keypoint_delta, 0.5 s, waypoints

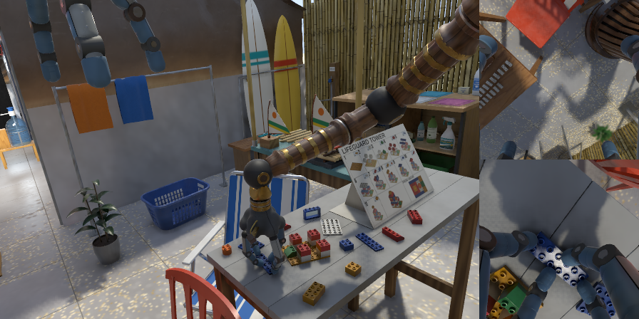R 18 621 835, 0 100 0, -44 0 90, 82, tips 0 -51 178, 17 0 177, 0 50 178, -19 0 177. L -201 9 394, 0 100 0, 78 0 63, 195, tips 0 110 179, 110 0 179, 0 -110 179, -110 0 179. Base. Camera 642, -3 33 94, 100 10 0

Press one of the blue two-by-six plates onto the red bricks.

R502480502495500520505500480t500505499i490500495m500491498r510501495 L500500501500501498500499498 B500500500
